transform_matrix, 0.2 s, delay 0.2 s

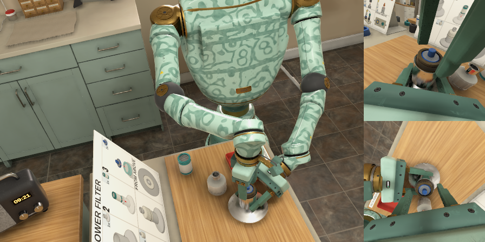R 587 -115 122, 0 -1 -100, 78 -63 1, 63. L 589 -122 57, 38 -85 -36, -91 -40 0, 54. Base. Camera 1180 -287 947, -75 2 -67, 15 98 -14
right matrix: 0.632 0.775 -0.001 0.587 0.775 -0.632 -0.011 -0.115 -0.009 0.006 -1.000 0.122; gripper: 0.063
left matrix: 0.143 -0.915 0.377 0.589 -0.332 -0.404 -0.853 -0.122 0.933 -0.003 -0.361 0.057; gripper: 0.054
base: 0.000 0.000 0.000

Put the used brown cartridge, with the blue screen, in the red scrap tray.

right matrix: 0.631 0.776 0.002 0.586 0.776 -0.631 -0.010 -0.114 -0.007 0.008 -1.000 0.113
left matrix: 0.139 -0.915 0.379 0.588 -0.329 -0.404 -0.854 -0.122 0.934 -0.006 -0.357 0.057; gripper: 0.044
